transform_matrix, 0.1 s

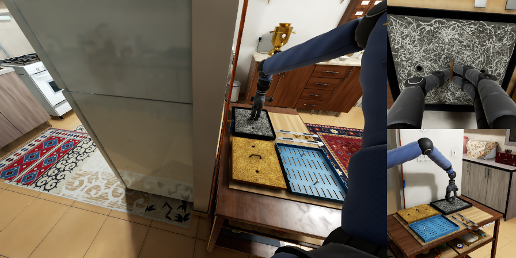R 857 -616 70, 0 1 -100, -91 42 1, 4, tips 0 -14 177, 15 12 178, -15 12 178. Base. Camera 140 -26 654, 75 -16 -64, -22 -98 0
matrix: -0.416 -0.909 -0.003 0.857 -0.909 0.416 0.006 -0.616 -0.004 0.005 -1.000 0.070; gripper: 0.004; thumb: 0.000 -0.014 0.177; index: 0.015 0.012 0.178; middle: -0.015 0.012 0.178
base: 0.000 0.000 0.000

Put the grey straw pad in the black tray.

matrix: -0.416 -0.909 -0.002 0.857 -0.909 0.416 0.006 -0.616 -0.005 0.005 -1.000 0.071; gripper: 0.008; thumb: 0.000 -0.017 0.176; index: 0.015 0.015 0.178; middle: -0.015 0.016 0.178
